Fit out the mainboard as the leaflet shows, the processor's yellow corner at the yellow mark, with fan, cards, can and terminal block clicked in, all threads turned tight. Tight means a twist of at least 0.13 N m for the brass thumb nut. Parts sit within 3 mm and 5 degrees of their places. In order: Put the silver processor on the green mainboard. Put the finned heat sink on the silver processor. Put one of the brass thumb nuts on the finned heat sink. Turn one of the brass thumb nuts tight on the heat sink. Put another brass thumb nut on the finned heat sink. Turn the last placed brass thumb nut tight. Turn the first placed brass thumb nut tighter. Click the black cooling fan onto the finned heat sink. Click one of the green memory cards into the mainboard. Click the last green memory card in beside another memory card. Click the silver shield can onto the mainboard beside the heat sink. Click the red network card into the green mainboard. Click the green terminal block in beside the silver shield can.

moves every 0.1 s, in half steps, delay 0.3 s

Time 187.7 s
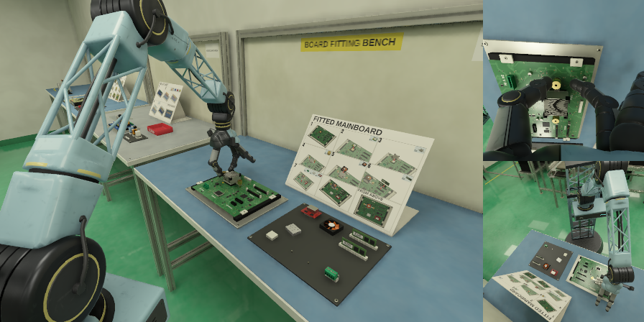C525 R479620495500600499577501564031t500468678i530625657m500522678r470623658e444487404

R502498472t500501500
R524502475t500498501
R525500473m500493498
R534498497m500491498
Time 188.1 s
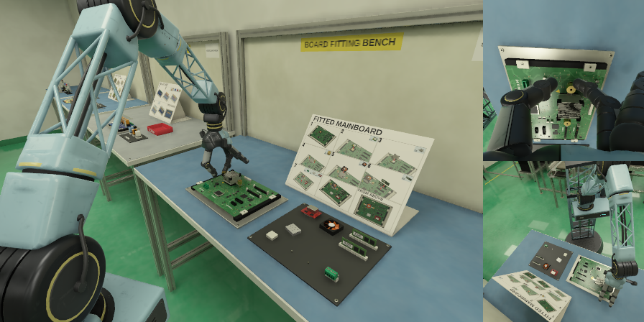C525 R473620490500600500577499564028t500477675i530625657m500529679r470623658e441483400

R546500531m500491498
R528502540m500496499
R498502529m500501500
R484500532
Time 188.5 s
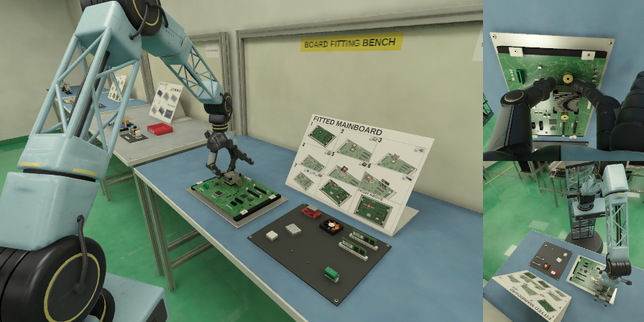C525 R480620490500600500577500564023t500475676i530625657m500522678r470623658e445484401

R482500533t500507498
R464500504t500510497
R450500469t500512497
R469498457t500506498
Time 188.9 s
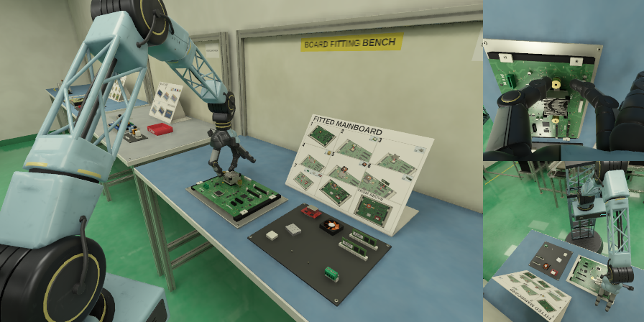C525 R479620495500600499577501564032t500467678i530625657m500522678r470623658e444487404

R504496471t500501500
R523502474t500498501
R525500473m500493499
R535500499m500492498
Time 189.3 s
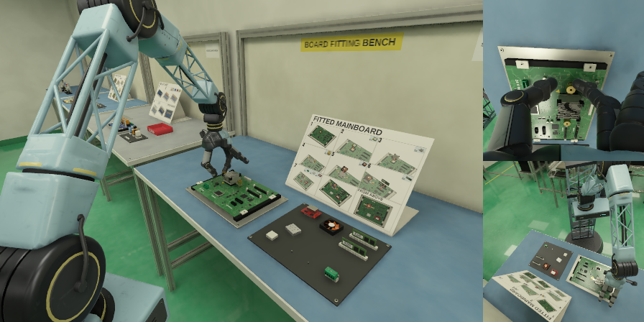C525 R473620490500600501577499564028t500477675i530625657m500528679r470623658e441483400

R546500531m500491498
R528502540m500496499
R496500529m500501500
R483500530
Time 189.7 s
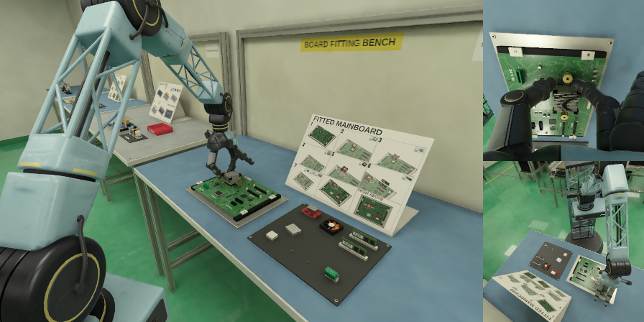C525 R481620490500600500577500564024t500475676i530625657m500522678r470623658e445485401

R485502534t500507498
R486500507t500510497
R488500475502494499500t500512497
R495498467502460499500t500510497
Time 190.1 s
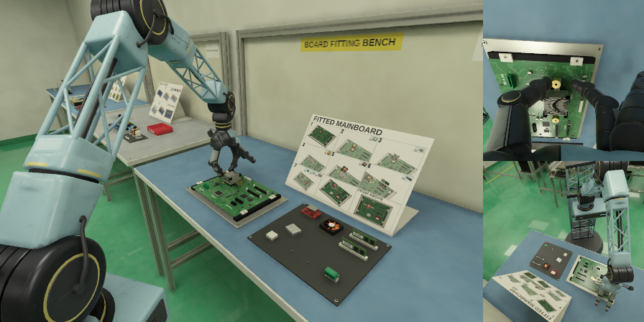C525 R479620495500600499577501564033t500467678i530625657m500523678r470623658e444487404

R501500484500428500500t500503499m500499500
R500502500498440501500t500498500m500496500
R498502501500472500500t500496501
Rm500496500
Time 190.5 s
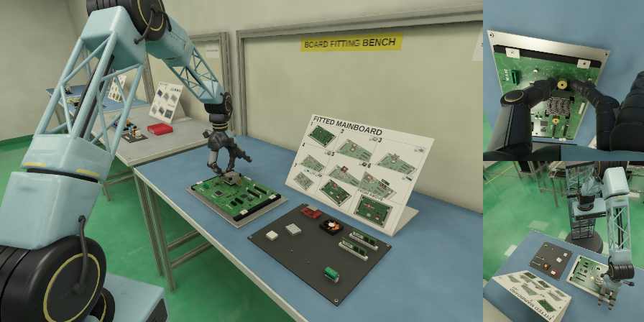C525 R478620491500600500558500581022t500478675i530625657m500523678r470623658e446484400

Rm500496500
Rm500496500
Rm500496500
Rm500496500
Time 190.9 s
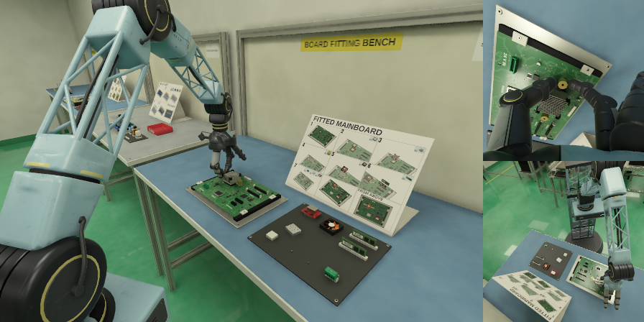C525 R477620491500600500547500588021t500474676i530625657m500518678r470623658e447484400

Rt500506498i500499501m500491496r500500499
R500500500t500516495i500496503m500477489r500497502
Rt500526489i500493506m500463478r500494505
Rt500527487i500492507m500459474r500493505
R499498498500504500500t500527487i500492506m500458474r500494504
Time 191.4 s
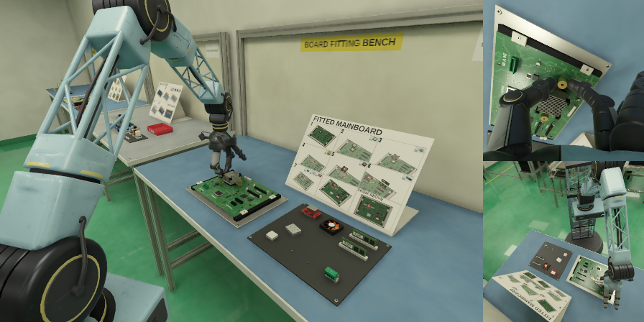C525 R477620491500600500548500588014t500478675i530623658m500515677r470620661e448485400

R500498500500520500500i500492506r500496503
R500498500500542500500t500526488i500492505r500499501
R500498500500554500500
R499498498500556500500
